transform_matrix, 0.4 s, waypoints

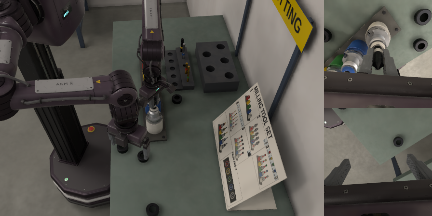R 453 -359 311, -1 0 -100, 98 -20 -1, 110. L 444 -58 185, 0 1 -100, -44 -90 0, 17. Base. Camera 696 -850 1174, -17 61 -78, 97 25 -1
right matrix: 0.201 0.979 -0.009 0.453 0.979 -0.201 -0.001 -0.359 -0.003 -0.008 -1.000 0.311; gripper: 0.110
left matrix: 0.900 -0.436 -0.003 0.444 -0.436 -0.900 0.007 -0.058 -0.006 -0.005 -1.000 0.185; gripper: 0.017
base: 0.000 0.000 0.000

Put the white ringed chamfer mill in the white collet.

right matrix: 0.204 0.979 -0.007 0.454 0.979 -0.204 -0.003 -0.360 -0.004 -0.007 -1.000 0.310
left matrix: 0.902 -0.433 0.001 0.444 -0.433 -0.902 -0.002 -0.059 0.002 0.001 -1.000 0.184; gripper: 0.035
